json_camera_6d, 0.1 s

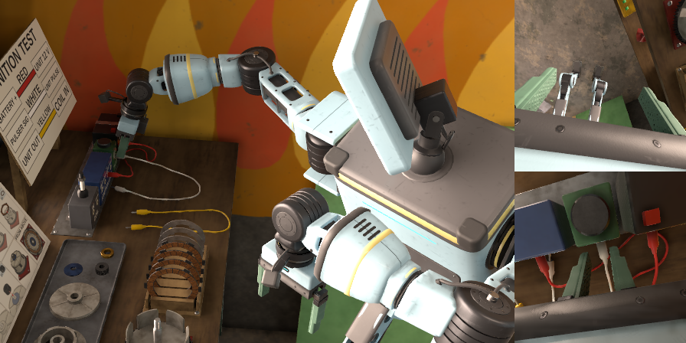R -369 -60 1843, -32 77 55, 5 -56 83, 26. L 56 240 1196, -7 82 56, -72 -43 55, 110. Base. Camera 1902, 7 -82 -56
{"right": {"position": [-0.369, -0.060, 1.843], "rotation": [-0.946, -0.291, -0.142, 0.049, -0.562, 0.826], "gripper": 0.026}, "left": {"position": [0.056, 0.240, 1.196], "rotation": [-0.692, 0.368, -0.621, -0.718, -0.432, 0.545], "gripper": 0.110}, "base": [0.000, 0.000, 0.000]}

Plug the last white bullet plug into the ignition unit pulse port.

{"right": {"position": [-0.353, -0.057, 1.811], "rotation": [-0.939, -0.334, -0.079, 0.127, -0.554, 0.823], "gripper": 0.026}, "left": {"position": [0.056, 0.240, 1.196], "rotation": [-0.692, 0.368, -0.621, -0.718, -0.432, 0.545], "gripper": 0.110}, "base": [0.000, 0.000, 0.000]}
